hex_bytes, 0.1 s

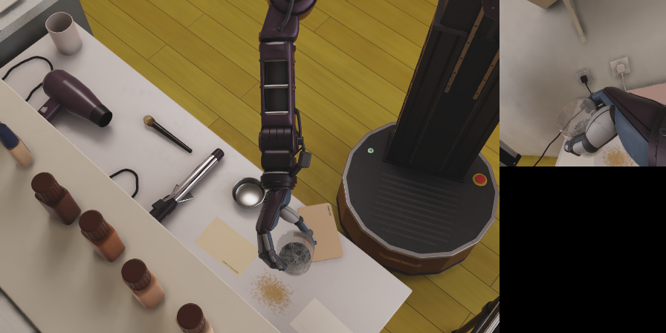R 51 983 350, 56 45 -69, -78 0 -62, 57, tips 13 5 105, 18 74 106, 3 75 105, -11 74 102, -23 71 92. Camera 1192, -3 88 47, 100 3 0

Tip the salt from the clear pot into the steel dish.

8568007D680080080078A800800800800800800800800800800800800800800800
